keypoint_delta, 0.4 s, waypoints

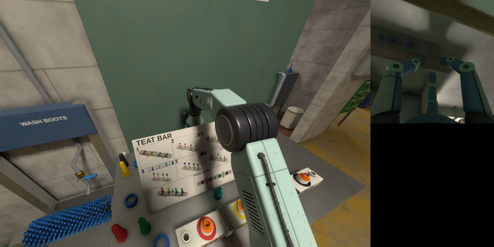R 53 473 563, 1 100 0, 99 -1 14, 34, tips 0 -25 146, 22 12 147, -22 13 147. Base. Camera 574, 0 56 83, 100 0 0

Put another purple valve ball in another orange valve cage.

R427543478504499513495500488t500500500i501501500m500500500 B500500500
